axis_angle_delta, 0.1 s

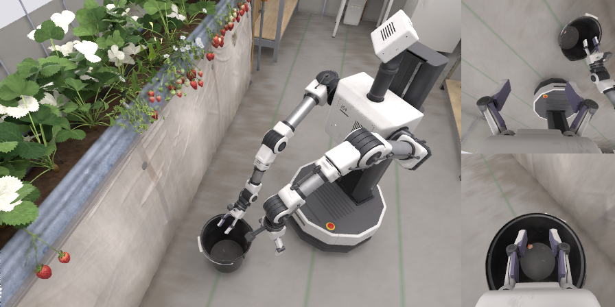R 726 -56 356, 79 22 -57, 28 -96 1, 42. L 680 248 745, 0 0 -100, 0 -100 0, 96. Camera 1018 608 1752, -30 -59 -75, -89 45 0

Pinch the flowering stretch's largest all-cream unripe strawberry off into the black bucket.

right position: 2.5 -1.7 3.4; rotation: -0.22 -0.67 -0.71 4.2
left position: 0.0 0.0 0.0; rotation: 0.39 -0.92 0.02 0.1
